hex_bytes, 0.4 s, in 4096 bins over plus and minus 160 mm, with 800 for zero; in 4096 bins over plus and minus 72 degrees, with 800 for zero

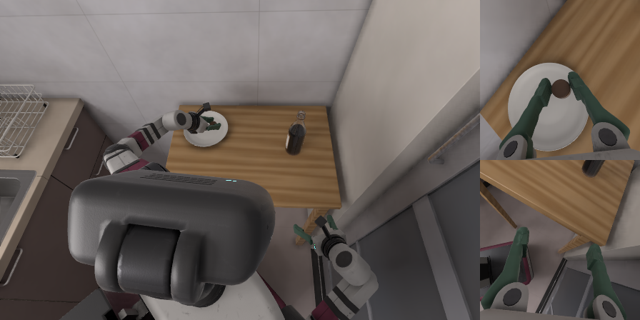R 199 823 236, -19 70 69, 97 1 26, 100. L -148 835 671, 52 71 48, 69 0 -73, 29. Camera 919, -4 86 51, 100 5 0

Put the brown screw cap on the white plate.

80080080080080080000561859E90487D7FF781FFF
